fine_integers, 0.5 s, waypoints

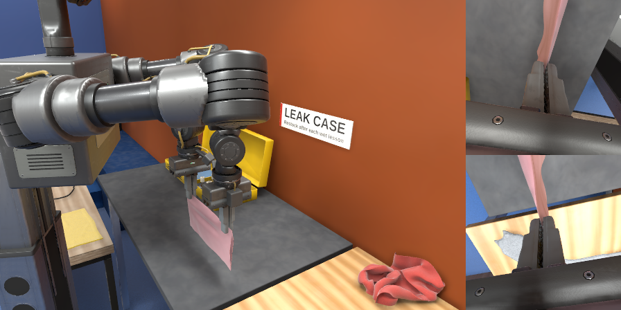R 434 -185 986, 1 0 -100, 92 40 0, 2. L 350 5 987, 0 -1 -100, -91 -40 0, 2. Base. Camera 346 -879 1427, 13 93 -34, 99 -14 1
43366,-18529,98629,17141,26282,54,245,35016,525,98697,26308,-17127,111,241,0,0,0

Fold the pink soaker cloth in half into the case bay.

43369,-18503,99571,17228,26257,-6,155,34974,549,99656,26260,-17232,12,0,0,0,-12
